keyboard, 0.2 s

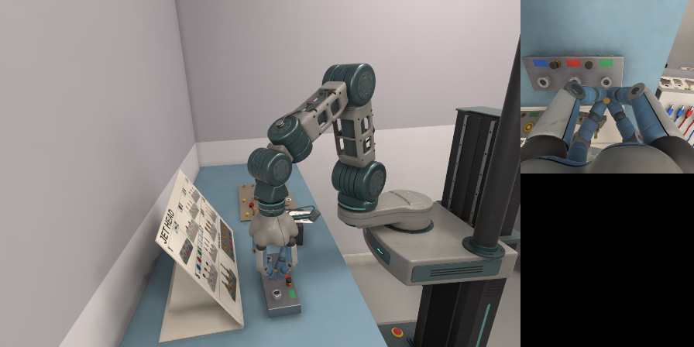R 9 457 556, 0 100 0, -61 0 -80, 7, tips 0 -14 157, 13 0 158, 0 12 158, -14 0 157. Base. Camera 568, -2 35 94, 100 6 0

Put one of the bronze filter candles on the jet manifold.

> d1 f13 w1 x7
